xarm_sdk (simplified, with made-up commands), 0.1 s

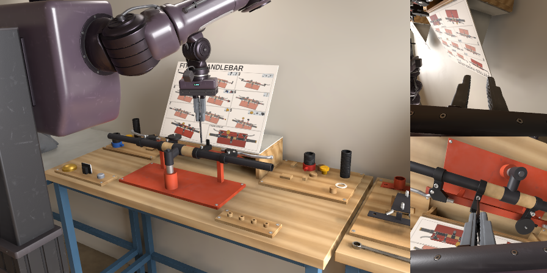R 466 -116 218, 0 0 -100, -37 93 0, 4. L 516 310 252, 61 -79 -8, 79 61 0, 25. Base. Camera -479 -784 545, 78 54 -32, 55 -83 -5
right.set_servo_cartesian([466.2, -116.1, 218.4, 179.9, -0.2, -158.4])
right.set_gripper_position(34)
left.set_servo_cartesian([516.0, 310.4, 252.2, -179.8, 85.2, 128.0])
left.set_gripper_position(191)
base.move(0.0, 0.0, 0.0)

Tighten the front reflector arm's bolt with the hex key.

right.set_servo_cartesian([464.3, -113.4, 220.7, 179.9, -0.1, -129.8])
right.set_gripper_position(3)
left.set_servo_cartesian([515.8, 310.6, 251.5, -179.2, 85.2, 128.7])
